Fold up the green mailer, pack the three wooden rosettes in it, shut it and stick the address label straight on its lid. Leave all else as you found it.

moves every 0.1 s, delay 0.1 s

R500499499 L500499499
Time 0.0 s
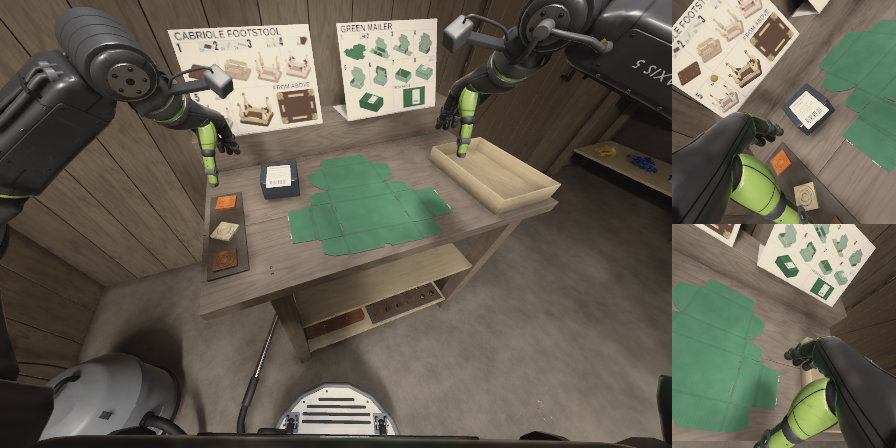C546 R556552360500600500501500600096t515488623i521606624m504606625r487607622l472604602e609525284 L442562350500600499499499400096t515512623i521394624m504394625r487393622l472396602e385548288 E501547

R500496499 L500496499
R500489499e499491501 L500489499e501491501
R500481498e500482501 L500481499e500482500
R500476498e500477500 L500475499e500477500
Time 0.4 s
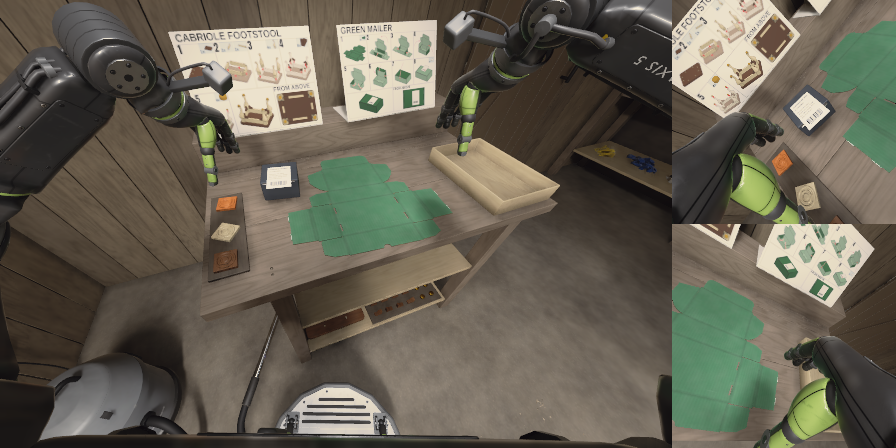C546 R556551360500600500500500600096t515488623i521606624m504606625r487607622l472604602e609525284 L442561350500600499499499400096t515512623i521394624m504394625r487393622l472396602e385548288 E501547

R500477499e499478501 L500477498e501478501
R500480499e500480501 L500480498e500481500
R500487499e500486501 L500487499e500486500
hold
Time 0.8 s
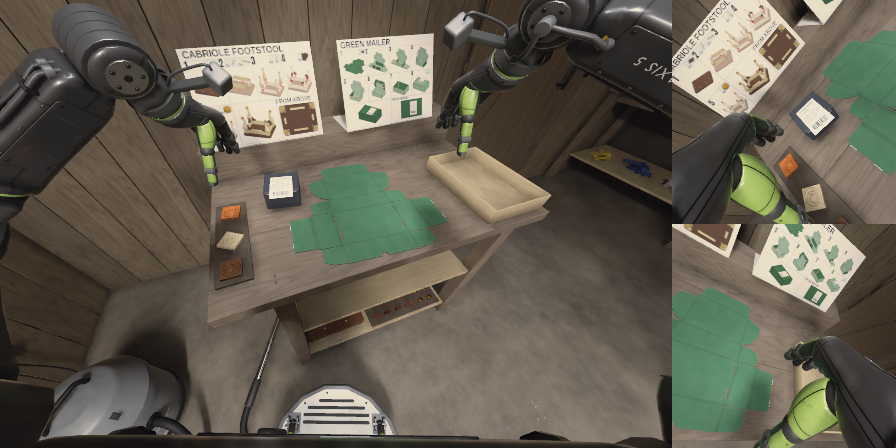C546 R556552360500600500500500600096t515488623i521606624m504606625r487607622l472604602e609525284 L442562350500600499499499400096t515512623i521394624m504394625r487393622l472396602e385548288 E501547

hold
hold
hold
hold
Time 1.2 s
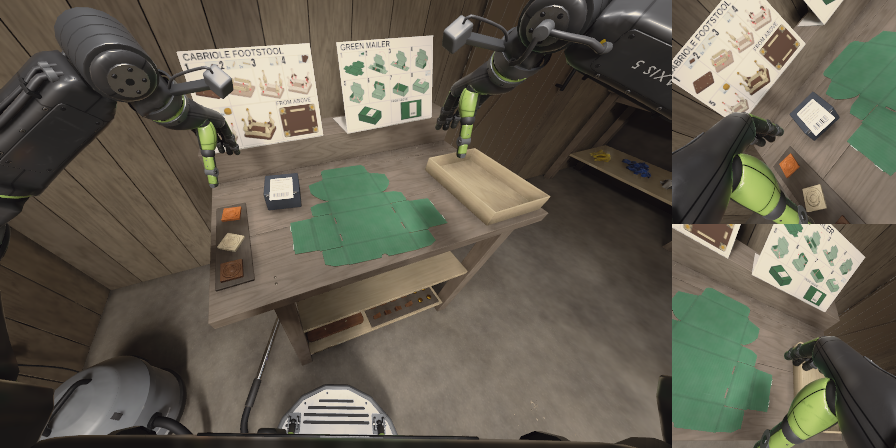C546 R556552360500600500501500600096t515488623i521606624m504606625r487607622l472604602e609525284 L442562350500600499499499400096t515512623i521394624m504394625r487393622l472396602e385548288 E501547

B500498501
B499492506
B498482513
B498471519
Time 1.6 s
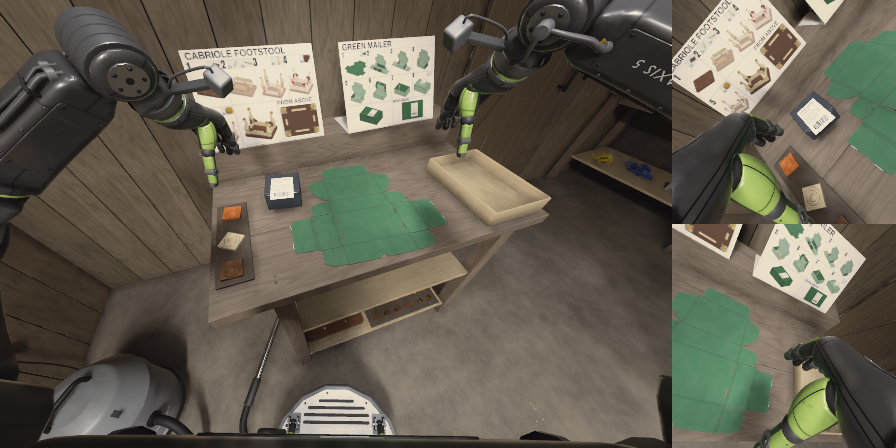C546 R557552360500600500500500600096t515488623i521606624m504606625r487607622l472604602e611525284 L442563350501600499499499400096t515512623i521394624m504394625r487393622l472396602e387548287 E501547

B497462525
B496454531
B496448535
B497444538
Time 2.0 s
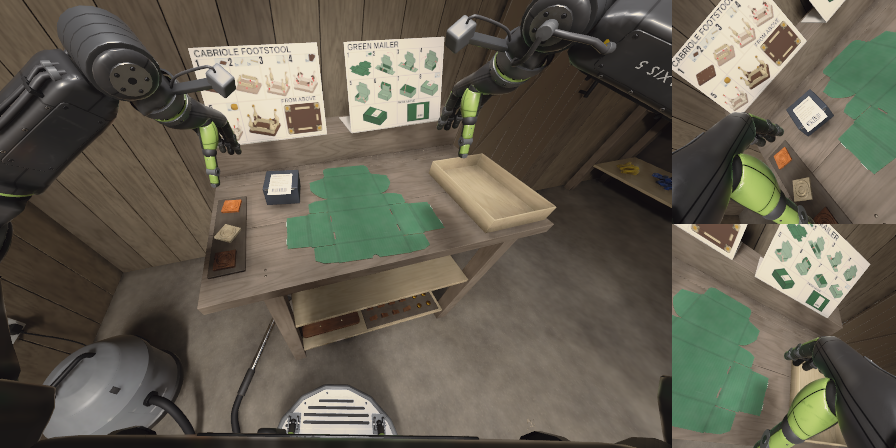C546 R557552360500600500501500600096t515488623i521606624m504606625r487607622l472604602e610526284 L442562350500600499499499400096t515512623i521394624m504394625r487393622l472396602e385548288 E501547

B497441540
B496440541
R501499499 B496440540
B496443538
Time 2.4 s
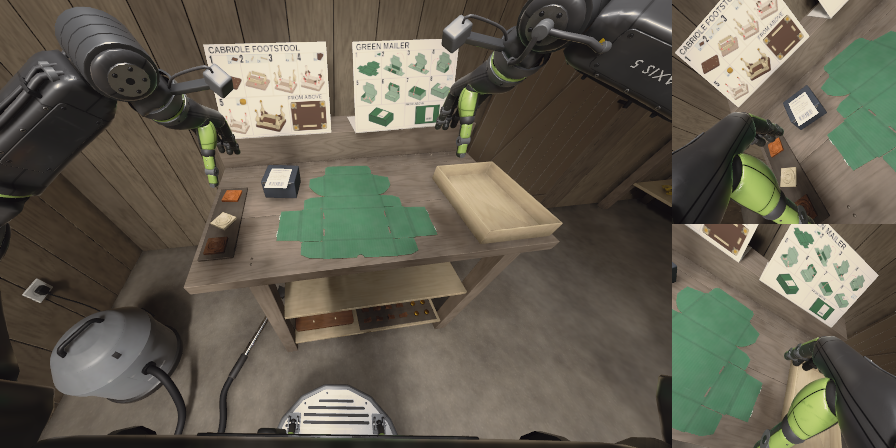C546 R556552360500600499501501600096t515488623i521606624m504606625r487607622l472604602e609525284 L442562350500600499499499400096t515512623i521394624m504394625r487393622l472396602e385548288 E501547

B496447535
B497453532
B497461527
B498470521
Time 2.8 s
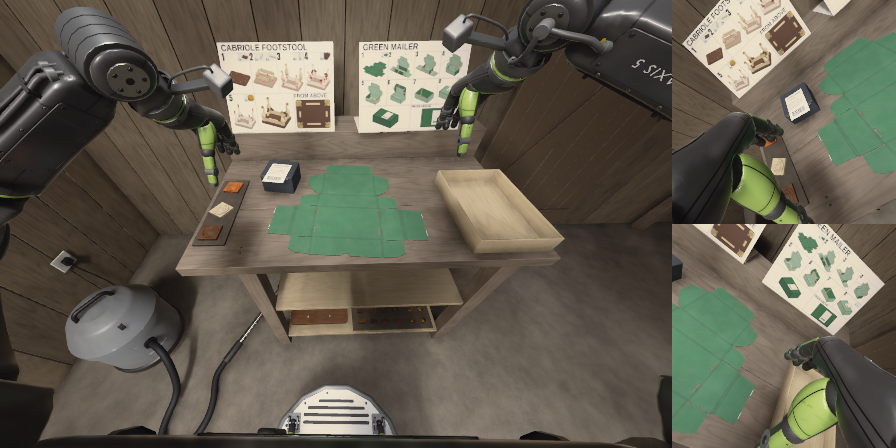C546 R556552360499600500500500600096t515488623i521606624m504606625r487607622l472604602e608525285 L441562350500600499499499400096t515512623i521394624m504394625r487393622l472396602e383548288 E501547

B498480514
B499490507
hold
hold
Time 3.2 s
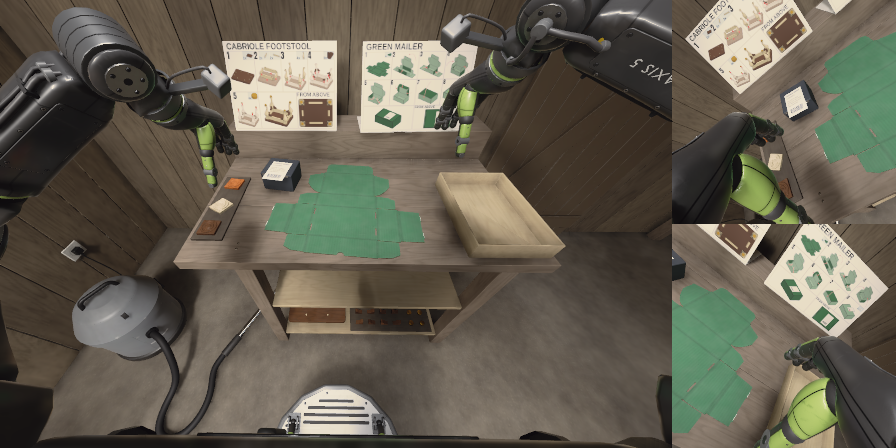C546 R556552360500600500500500600096t515488623i521606624m504606625r487607622l472604602e608525285 L441562350500600499499499400096t515512623i521394624m504394625r487393622l472396602e383548287 E501547

hold
hold
hold
hold
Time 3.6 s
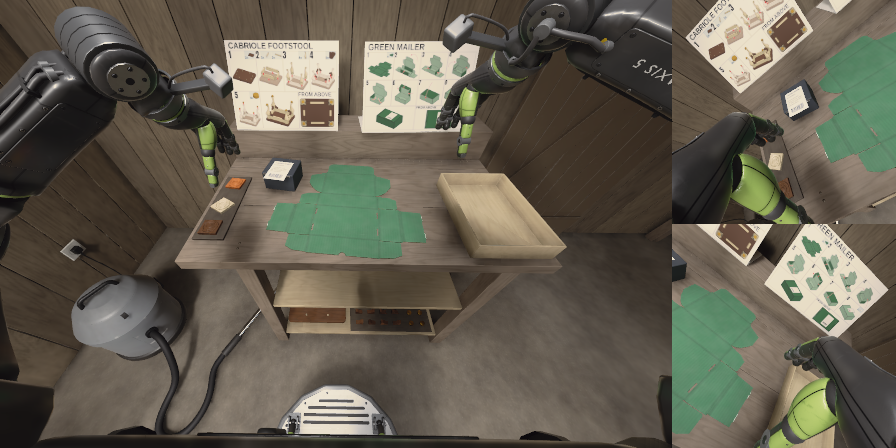C546 R557552360500600500501500600096t515488623i521606624m504606625r487607622l472604602e610525284 L442562350500600499499499400096t515512623i521394624m504394625r487393622l472396602e385548288 E501547

hold
hold
hold
E499502
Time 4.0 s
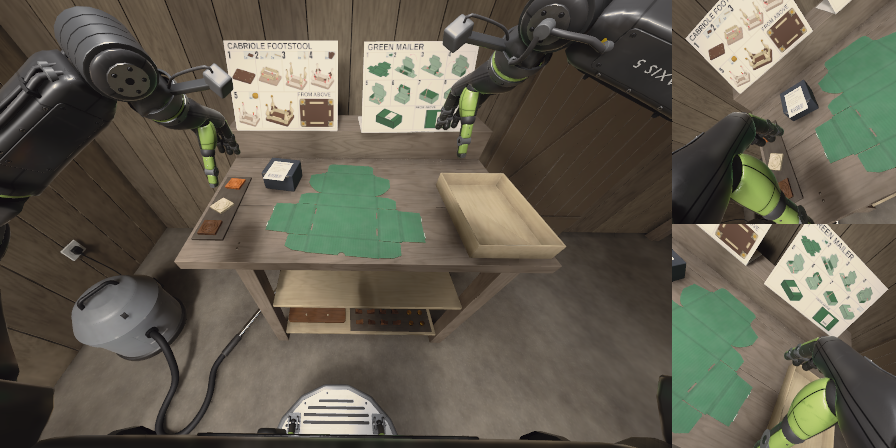C546 R557552360500600500501500600096t515488623i521606624m504606625r487607622l472604602e610525284 L442562350500600499499499400096t515512623i521394624m504394625r487393622l472396602e385548288 E501547

E498507
E497509
hold
hold
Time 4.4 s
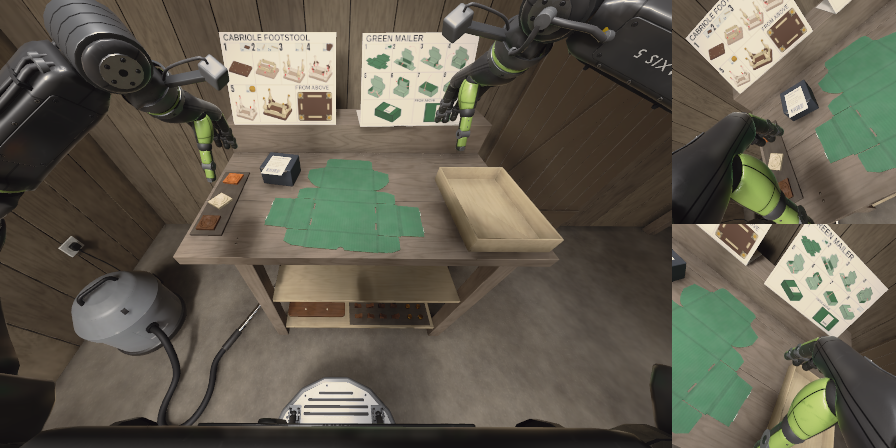C548 R555551361500600500500500600096t515488623i521606624m504606625r487607622l472604602e609525286 L441562350500600499500499400096t515512623i521394624m504394625r487393622l472396602e384548287 E500549

hold
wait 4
Lt504498501i500498499
Lt531479502i501490496m500493499r500498499
Lt555449491i503474485m500482496r499488496l498497498
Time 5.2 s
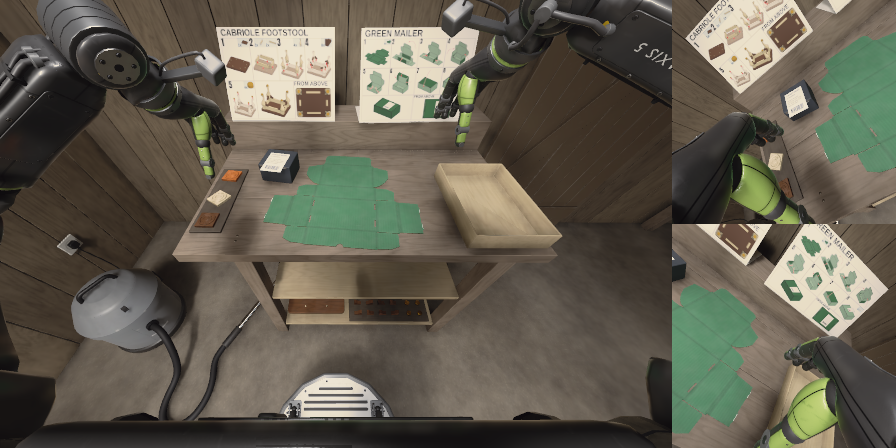C548 R555551361500600500499500600096t515488623i521606624m504606625r487607622l472604602e609525286 L440562350500600499500499400096t525507625i521393624m504392625r487393621l472396602e384548287 E500549

Lt553422471i505467477m500469489r497480491l494491493
Lt518413454i505473478m500464480r496468480l490483485
Lt488434461i503483483m501477485r496476483l491484485
Li501493492m501488490r498487488l494490489
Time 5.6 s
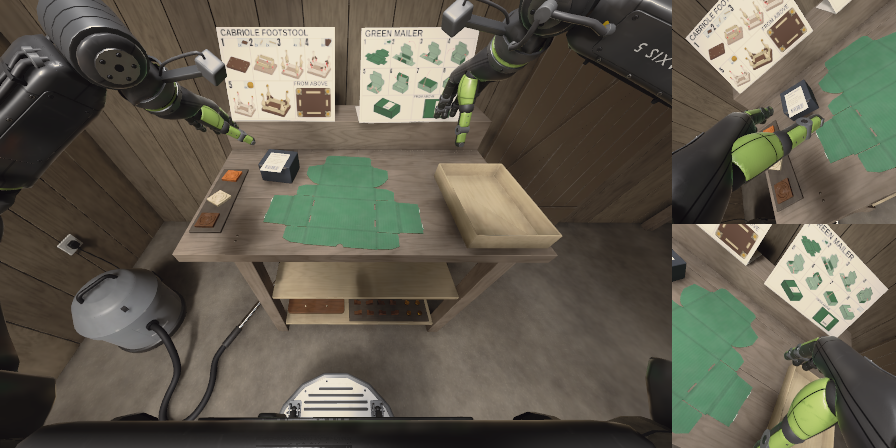C548 R555551361500600500499500600096t515488623i521606624m504606625r487607622l472604602e609525286 L440562350500600499500499400040t571411584i526360601m504353608r483360603l463382592e384548287 E500549

Lt490488492m500496496r499499499l497498497
Lt495500503i501507506m500513510r500508507l498498498
Lt491509512i502516513m500571520r502544521l501519512
Lt484516516i503523516m501605486r506590502l510560511
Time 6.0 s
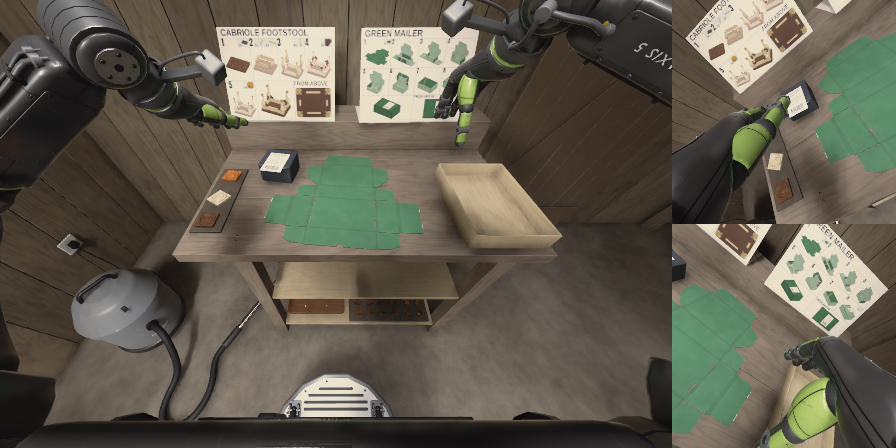C548 R555551361500600500499500600096t515488623i521606624m504606625r487607622l472604602e609525286 L440561350500600499500499400016t557402582i527369610m504375621r483373613l461384593e384548287 E500549

Lt476518513i502518511m501587450r507592456l516580479
Lt482511506m501537442r505553440l513557453
Lt489505501i500502500r502513459l509520458
Lt497503501i500501500l503500480
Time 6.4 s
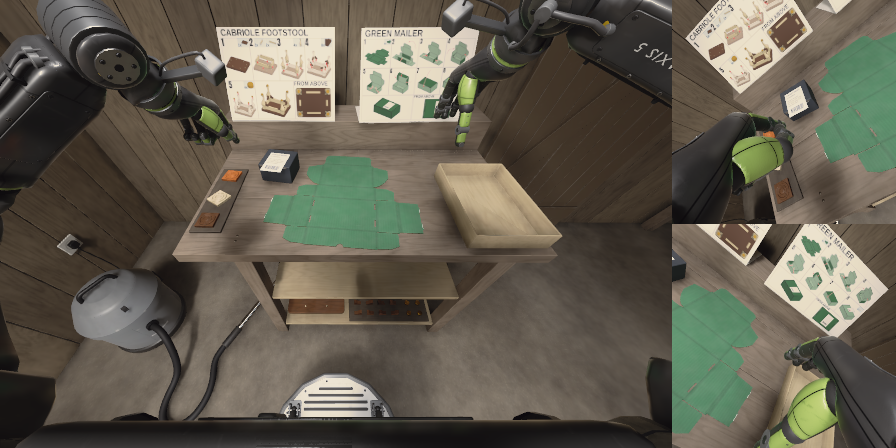C548 R555551361500600500499500600096t515488623i521606624m504606625r487607622l472604602e609525286 L440561350500600499500499400000t534419594i528391623m505460566r490463564l478464561e384548287 E500549

Lt499503502i500499499r500500494
Rt504502501i500502499 Lt499501501m500500499l500499497
Rt531521502i501510496m500507499r500502499 Lt500501499
Rt555551491i503526485m500518496r499512496l498504498 Lt500501499
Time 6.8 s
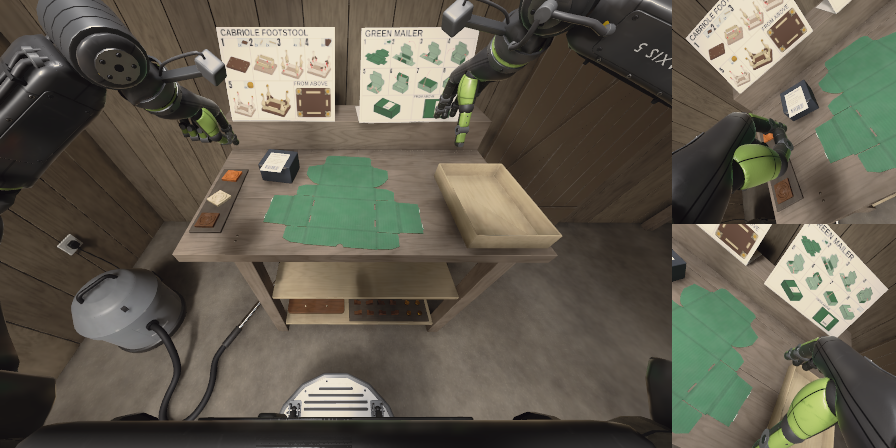C548 R555551361500600500499500600096t525493625i521607624m504608625r487607621l472604602e609525286 L440561350500600499500499400000t532421595i528394624m505460564r490463559l478462555e384548287 E500549

Rt554578471i505533477m500531489r497520491l494509493
Rt519587454i505527478m500536480r496532480l490515487
Rt488566461i503517483m501523485r496524483l491515485
Ri501507492m501512490r498513488
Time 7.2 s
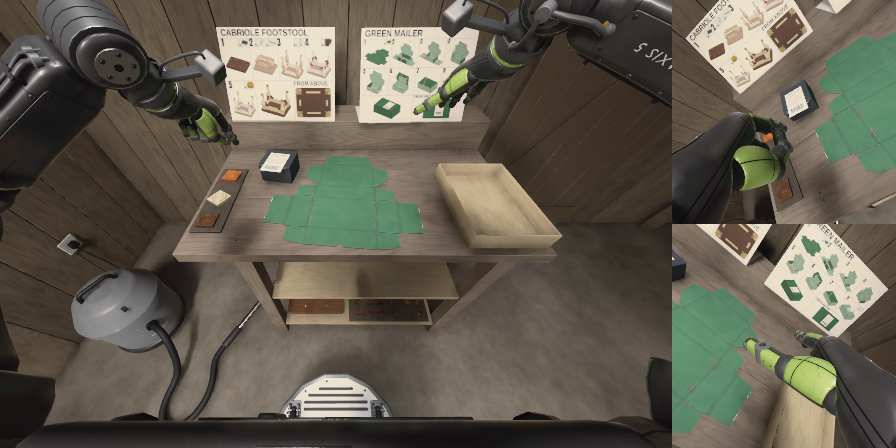C548 R555551361500600500499500600040t572588583i526640601m504647608r483640604l463616593e609525286 L440562350500600499500499400000t533422594i528394624m505460564r490463559l478462554e384548287 E500549

Rt489511494m500505496r499501498l497503496
Rt493500503i501493506m500483512r500493506l499502498
Rt491492512i502484513m500425519r503453521l501481512
Rt484485515i503477516m501394483r506408501l510440510
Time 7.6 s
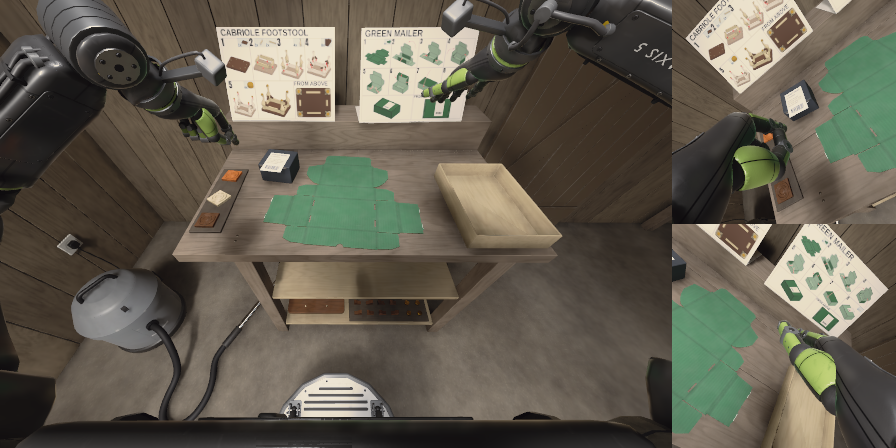C548 R555551361500600500499500600014t556597582i527631610m504622622r483627612l461615594e609525286 L440562350500600499500499400000t533422594i528394624m505460564r490463559l478462554e384548287 E500549

Rt478482512i502482511m501418446r507409455l516420479
Rt482486507m501465447r505448439l512443453
Rt489493503i500498500l508482458
Rt497497502i500499500m500500493r500501487l503499483
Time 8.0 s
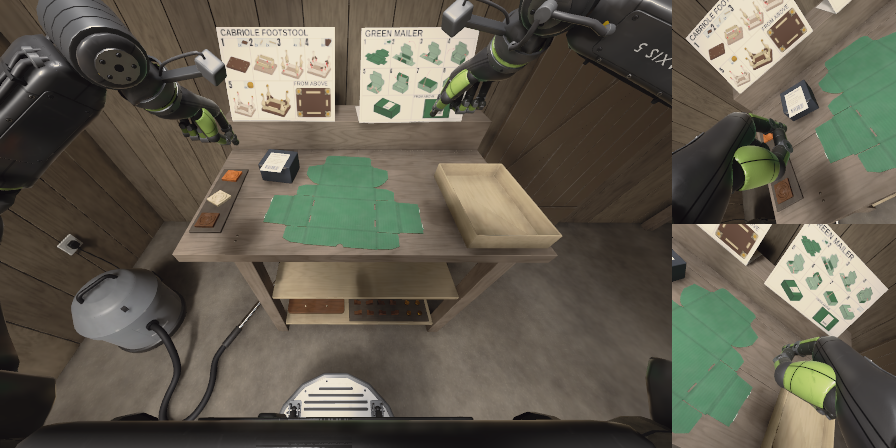C548 R555551361500600500499500600000t534579595i529609623m505539569r490537563l477537561e609525286 L440561350500600499500499400000t533422594i528394624m505460564r490463559l478462554e384548287 E500549

Rt500498500i500501499m500501495r500501496l501501495
Rt500499500l500500496
R497500499500500502500t500499499l500501497
R492502498499501506500m500500499
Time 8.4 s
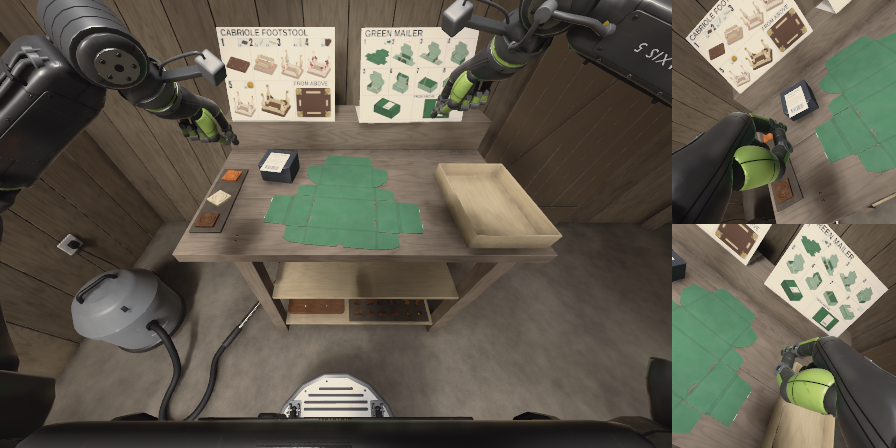C548 R554551361499600500499500600000t533578595i528606624m506540564r490538559l478537555e609525286 L440561350500600499500499400000t533422594i528394624m505460564r490463559l478462554e384548287 E500549

R487505497497501511500
R481506497496502515500e500504502
R476506497495503519500e500504502
R471505496493504524500e501507502
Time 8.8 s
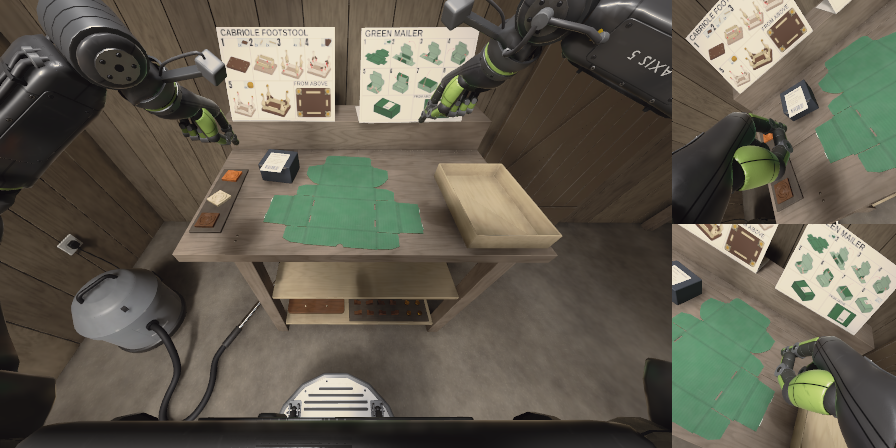C548 R545554360477597494502507600000t533578594i528606624m506540564r490538559l478538554e609527286 L440562350500600499500499400000t533422594i528394624m505460564r490463559l478462554e384548287 E500549

R467503495491506529500e502509502
R464499494488508533500e502511502
R464494495485510536500e502511502
R466489497482513540500e503514502
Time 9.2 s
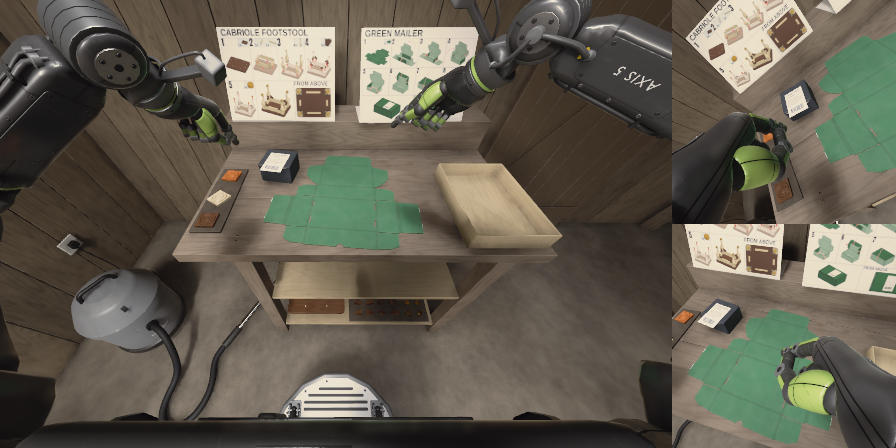C548 R528553358434573484506527596000t533578594i528606624m506540564r490538559l478538554e610531287 L440561350500600499500499400000t533422594i528394624m505460564r490463559l478462554e384547287 E500549

R469483500478515543500e503515502
R475478504473517545500e503517502
R483474511469519547500e503516501
R494472518466521549500e503517501
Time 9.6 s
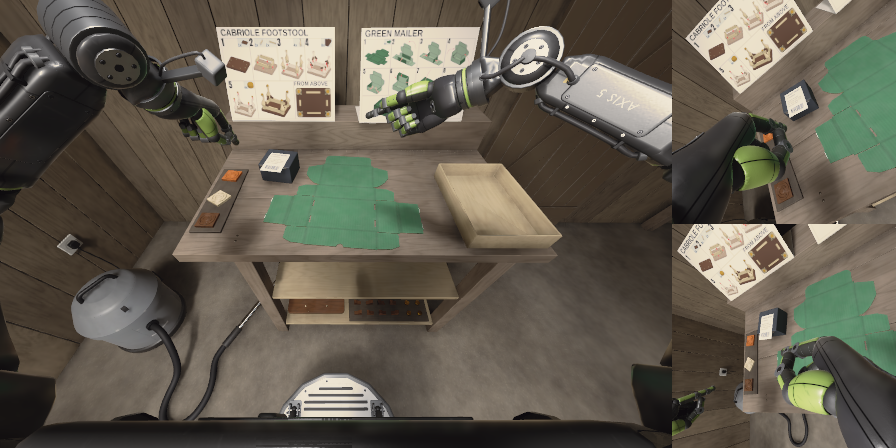C548 R516542361401509490498564577000t533578594i528606624m506540564r490538559l478538554e612537288 L440562350500600499500499400000t533422594i528394624m505460564r490463559l478462554e384548287 E500549

R506475526463522550500e504518499
R519481533460523551500e503519500
R531493539457524551500e504519498
R541505542455524552500e503517498
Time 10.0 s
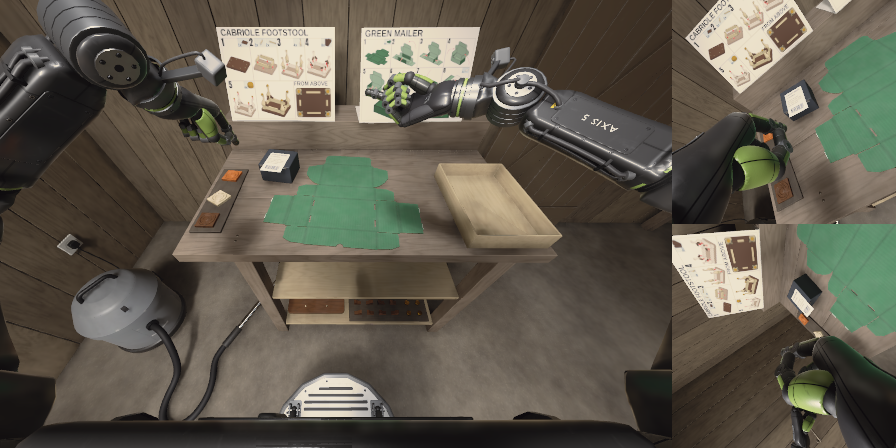C548 R524532377426446539458583536000t533578594i528606624m506540564r490538559l478538554e613545287 L440562350500600499500499400000t533422594i528394624m505460564r490463559l478462554e384548287 E500549

R549520541454525552500
R555536537454526551500
R557550530455527551500
R556563521456528550500
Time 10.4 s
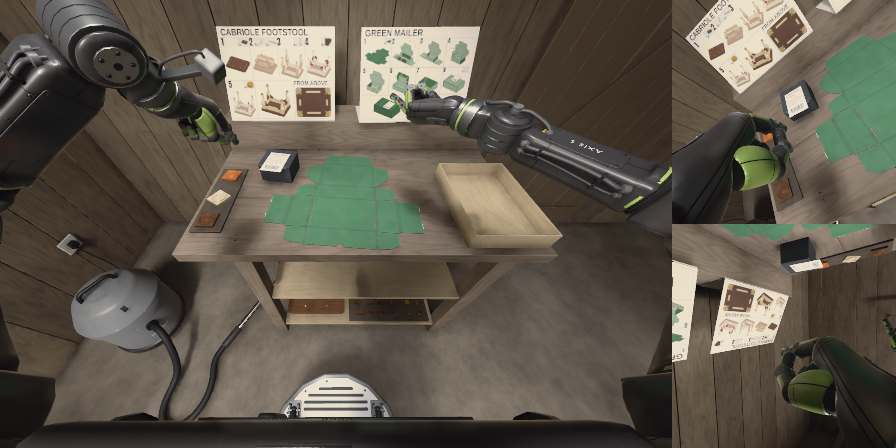C548 R550547396495463593412546514000t533578594i528606624m506540564r490538559l478538554e615551285 L440561350500600499500499400000t533422594i528394624m505460564r490463559l478462554e384547287 E500549

R552573510458530547500
R547579498459531544500
R539579486461531541500
R526570483465530539500e498509501
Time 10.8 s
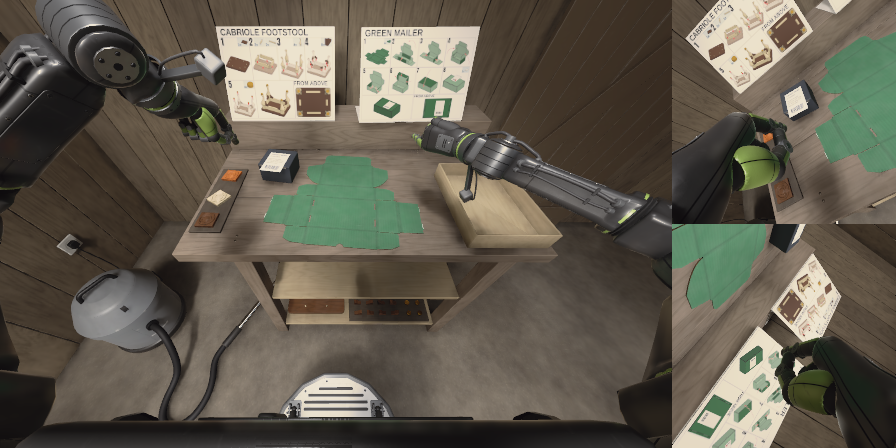C548 R573584396541536584410500544000t533578594i528606624m506540564r490538559l478538554e616559283 L440561350500600499500499400000t533422594i528394624m505460564r490463559l478462554e384547287 E500549

R507553488470528538500e491507510
R493539493475527536500e486505516
R486532494477526533500
R484526492479524529500
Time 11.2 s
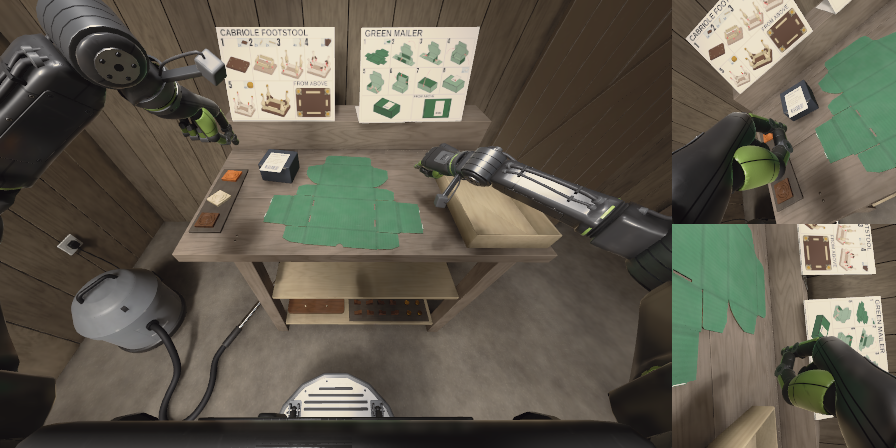C548 R572607391533585541442483580000t533578594i528606624m506540564r490538559l478538554e612562288 L440561350500600499500499400000t533422594i528394624m505460564r490463559l478462554e384547287 E500549

R483522490481521525500e487506512
R484517490483518521500e488503511
R485513491486515517500e489503510
R487510492488513513500e490502509
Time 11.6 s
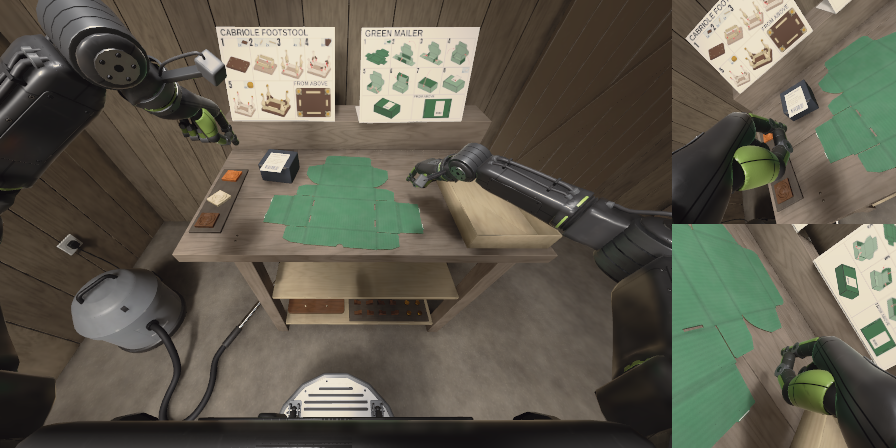C548 R564616386510599511472493596000t533578594i528606624m506540564r490538559l478538554e607564292 L440562350500600499500499400000t533422594i528394624m505460564r490463559l478462554e384548287 E500549

R490507493491510509500
R493503495494506506500
R497501497497503503500
hold
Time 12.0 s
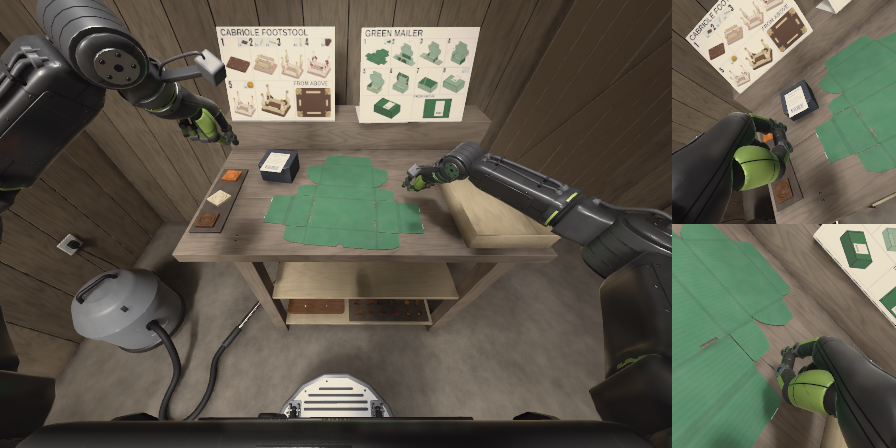C548 R561619383500600500483500599000t533578594i528606624m506540564r490538559l478538554e605564294 L440562350500600499500499400000t533422594i528394624m505460564r490463559l478462554e384547287 E500549

hold
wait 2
R500498498
hold
hold
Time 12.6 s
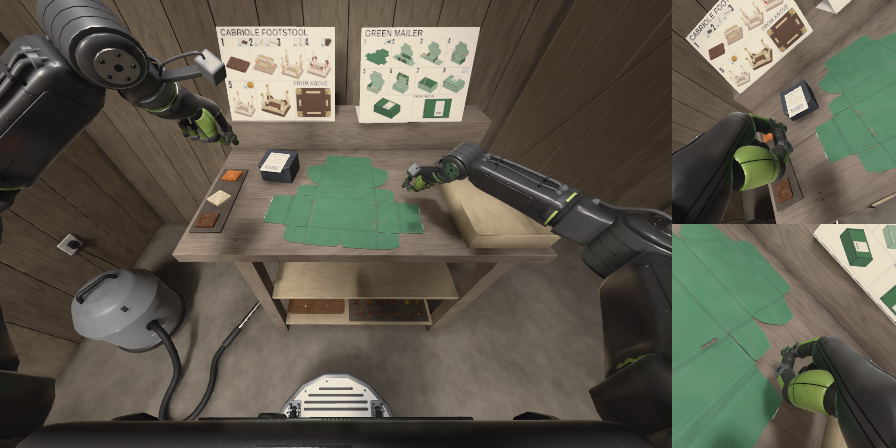C548 R561618383500600500483500599000t533578594i528606624m506540564r490538559l478538554e605564294 L440561350500600499500499400000t533422594i528394624m505460564r490463559l478462554e384547287 E500549

R500498499
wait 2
R500508499 L503516510500501500500
R500517498 L507533522500503500500
R500514499 L508540528500504500500
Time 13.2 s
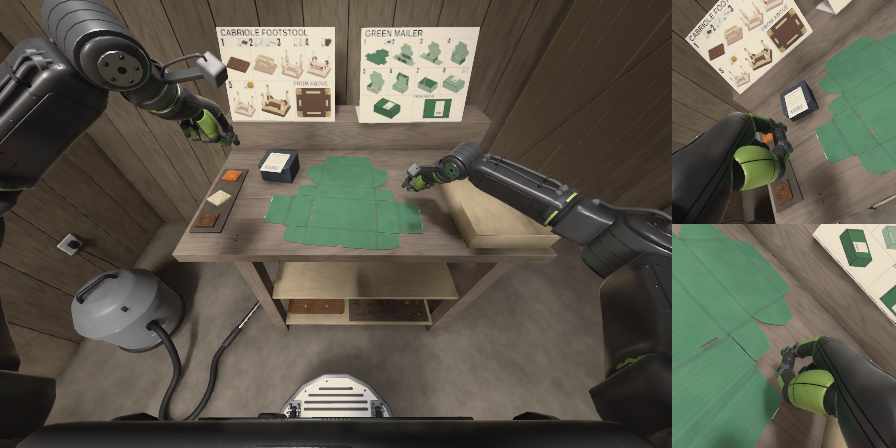C548 R561621383500600500483500599000t533578594i528606624m506540564r490538559l478538554e605566294 L441567353500600499499499400000t533422594i528394624m505460564r490463559l478462554e385551289 E500549

L508540527501503500500
L507539526501503500500
L507539525501504500500
L508539526501503500500
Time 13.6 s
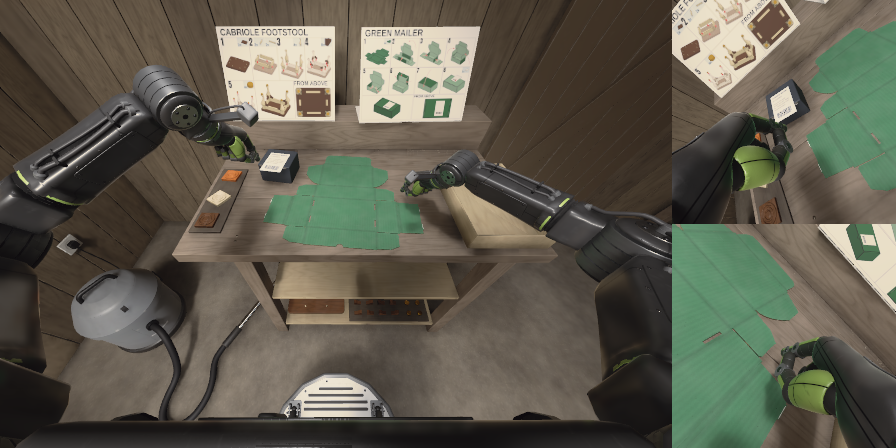C548 R561623383500600500483500599000t533578594i528606624m506540564r490538559l478538554e605566294 L445584365500600499494499400000t533422594i528394624m505460564r490463559l478462554e389559292 E500549

L508539526501503500500e514515510
L508539527501504500500e515513510
L507539527501503500500
L507539526501503500500
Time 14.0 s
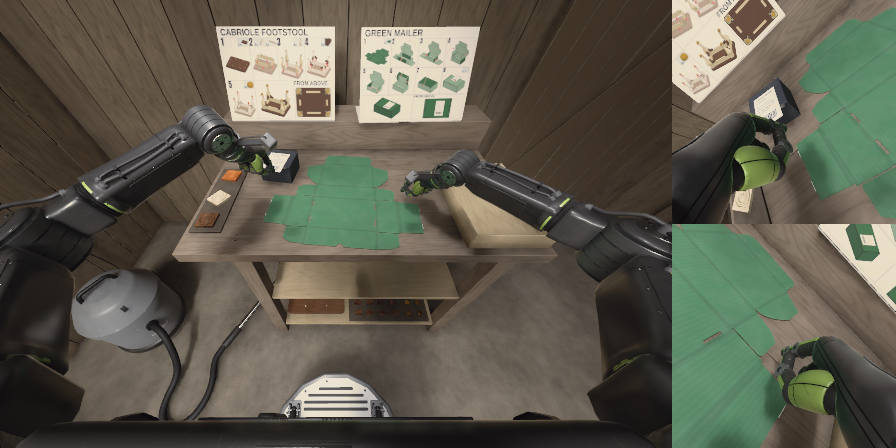C548 R561623383500600500483500599000t533578594i528606624m506540564r490538559l478538554e605566294 L448602377500600499488499401000t533422594i528394624m505460564r490463559l478462554e396565297 E500549

L507540526501503500500
L507539526502503500500
L507536524502503500500
L504522514501502500500
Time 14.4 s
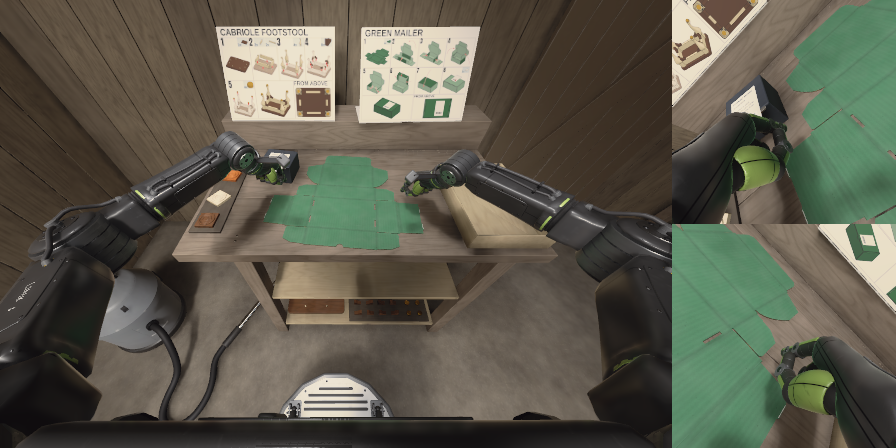C548 R561623383500600500483500599000t533578594i528606624m506540564r490538559l478538554e605566293 L451620389500600499484499401000t533422594i528394624m505460564r490463559l478462554e407572301 E500549

L502506504
L500499500
hold
hold
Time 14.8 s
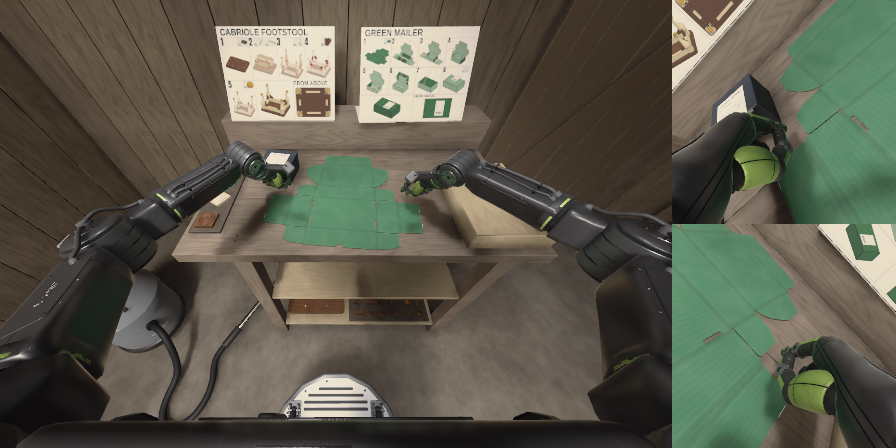C548 R561623383500600500483500599000t533578594i528606624m506540564r490538559l478538554e605566293 L452623392500600500482500402000t533422594i528394624m505460564r490463559l478462554e408573302 E500549

hold
hold
L500498498
L500497498
hold
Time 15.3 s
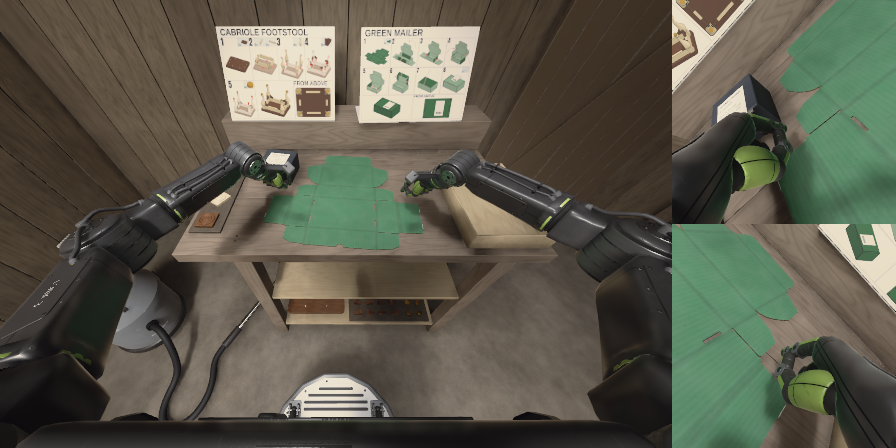C548 R561623383500600500483500599000t533578594i528606624m506540564r490538559l478538554e604566293 L452623392500600500482500402000t533422594i528394624m505460564r490463559l478462554e408573302 E500549

hold
hold
R502517499 L501517498
R503534498 L502534498
R502533498 L502533498
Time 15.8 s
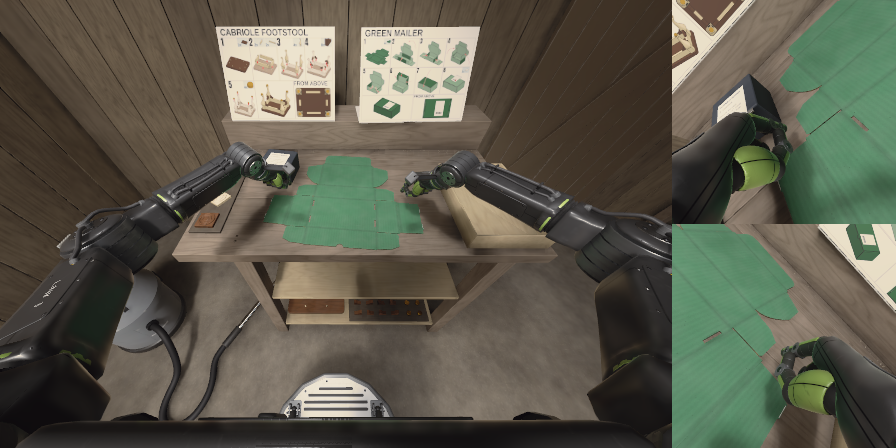C548 R562629383500600499483501599000t533578594i528606624m506540564r490538559l478538554e604570293 L452628392500600500483500402000t533422594i528394624m505460564r490463559l478462554e410577302 E500549

R500520499 L501520499
R499509498i501503498 L500509498i501496497
Ri501503498 Li501496497
Ri501503498 Li501497497
